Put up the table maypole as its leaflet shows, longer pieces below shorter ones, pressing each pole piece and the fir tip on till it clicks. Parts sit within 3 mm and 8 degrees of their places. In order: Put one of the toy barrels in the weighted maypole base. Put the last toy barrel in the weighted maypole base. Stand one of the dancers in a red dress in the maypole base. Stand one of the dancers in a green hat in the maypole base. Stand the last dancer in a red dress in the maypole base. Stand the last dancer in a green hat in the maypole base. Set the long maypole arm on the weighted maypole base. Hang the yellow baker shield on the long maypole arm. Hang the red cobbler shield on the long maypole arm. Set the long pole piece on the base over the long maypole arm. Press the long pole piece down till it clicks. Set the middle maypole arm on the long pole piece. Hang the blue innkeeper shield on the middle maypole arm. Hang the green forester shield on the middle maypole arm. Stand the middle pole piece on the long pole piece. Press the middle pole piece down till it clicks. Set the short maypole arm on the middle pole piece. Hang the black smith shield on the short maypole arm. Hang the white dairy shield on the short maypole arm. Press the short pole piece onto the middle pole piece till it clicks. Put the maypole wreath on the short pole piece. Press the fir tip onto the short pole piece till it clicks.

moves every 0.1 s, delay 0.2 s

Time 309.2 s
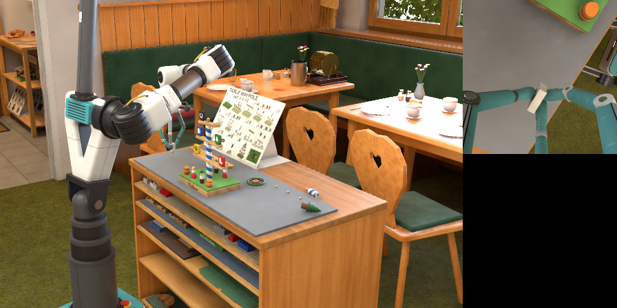C519 R437683827500600500416500445007t500487699i507506698m494506698e486584753

R523440449
R529443448499498500500
R534447447
R539451447e521490432
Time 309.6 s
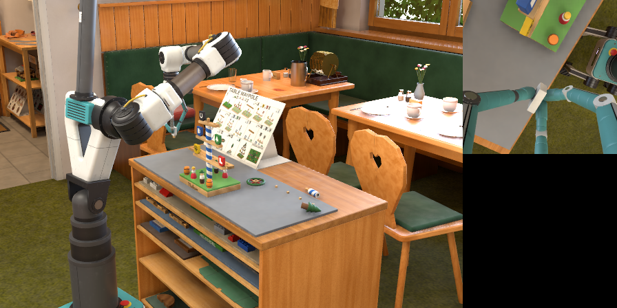C519 R443663811500600501417500445007t500487699i507506698m494506698e493575734

R543455447499499500500e519495432
R548459449499499500500e518501432
R553465453e517508436
R557475461499499500500e516514445
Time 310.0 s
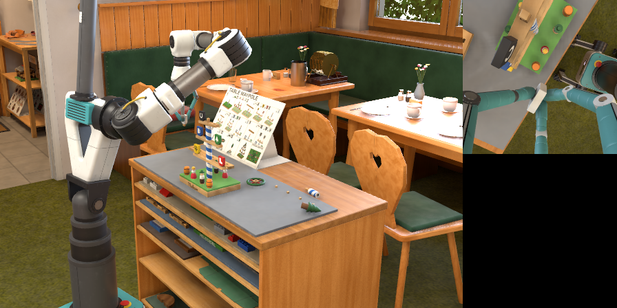C519 R456647793500600501418500443007t500487699i507506698m494506698e499572712

R558486472e514517457
R548498486499499499500e511516475
R533507497e508513490
R517508502e505508497
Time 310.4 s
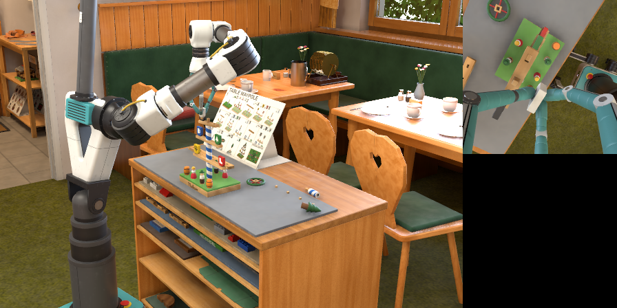C519 R475640781499600501418500443007t500487699i507506698m494506698e504577696

hold
hold
Ri498496499m502495499
hold
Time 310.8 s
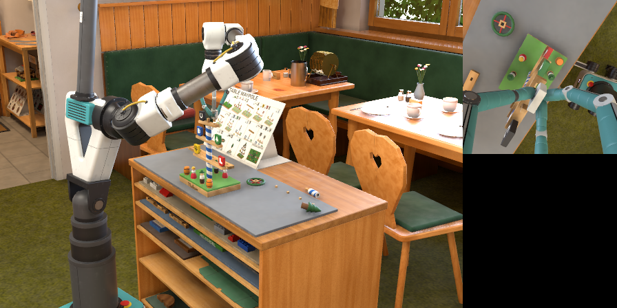C519 R482642781500600500419500442007t500487699i507506698m494506698e505578696

hold
R498500501501500499500m502496498
R497502501502500496500
R497504501503500495500
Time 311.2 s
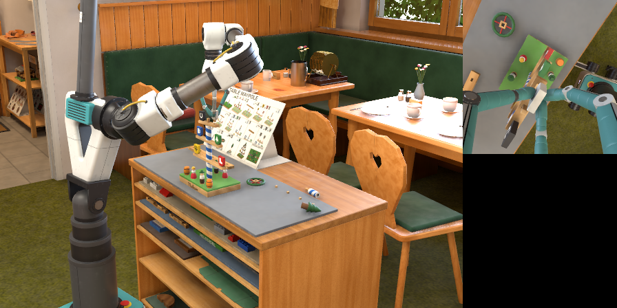C519 R482642781500600500418500442007t500487699i507506698m494506698e505578696

R497505500
R498505500
R499506500
R499506500
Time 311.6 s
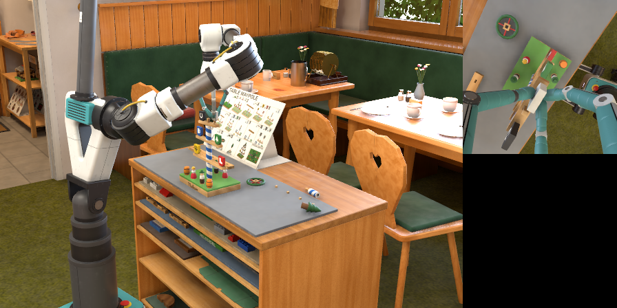C519 R482644782504600503419505442007t500487699i507506698m494506697e505578695

R498506500
R498505500
R498505500
R498505500
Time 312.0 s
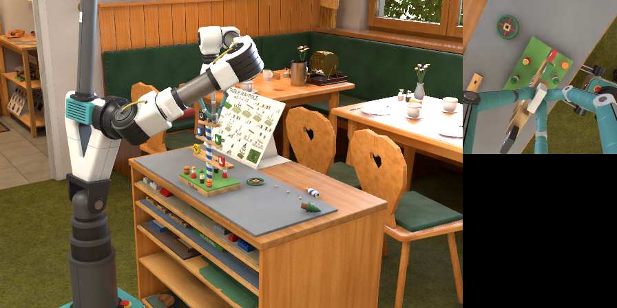C519 R482646782504600503419505442007t500487699i507506698m494506697e505579695

hold
hold
hold
hold
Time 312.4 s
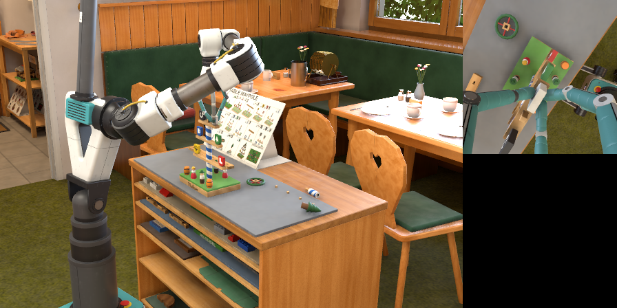C519 R482648782504600503419505442007t500487699i507506698m494506697e506579695

Rt500505498i499497499m501497499
Rt500498499i505501500m495500500
R499498500t500490500i513505501m487505501
Rt500487501i516507502m483507502
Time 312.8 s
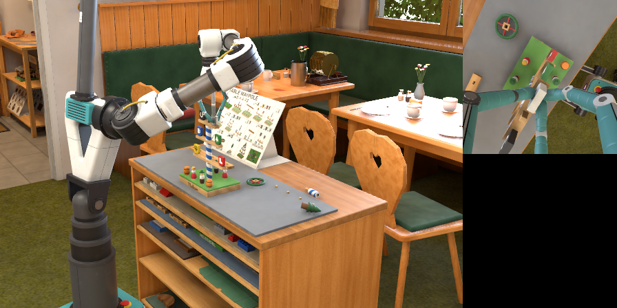C519 R482648782504600503419505442008t500487699i507506698m494506697e506579695

Rt500489501m487507502
Rm494504501
Ri502501500
hold
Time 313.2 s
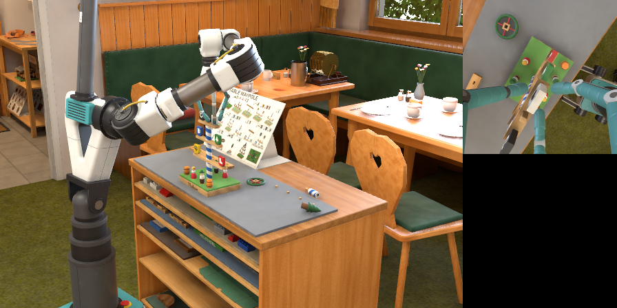C519 R482647782504600503419505442040t500473700i522513699m477513699e506579695

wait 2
R498495500
R498485500
R500473500
R505459501500501500500e493488498
R519458502499501501500e494490498
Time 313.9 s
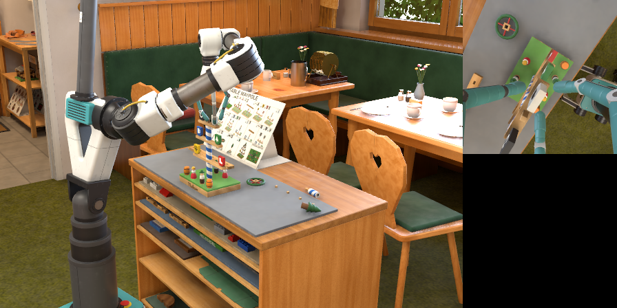C519 R482645782504600503419505442042t500472700i523513699m476514699e505578695

R540475504498502502500
R560498505498502504500
R573517506497502504500
R576527505497502504500
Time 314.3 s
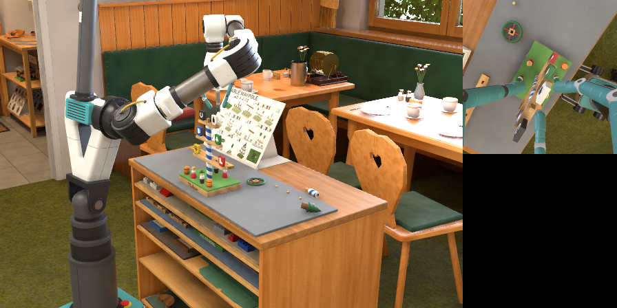C519 R489634782503600502418503443042t500472700i523513699m476514699e504577695

R574532506498502504500
R572536506498502504500e511524514
R570540505498502504500
R568543505497502503500
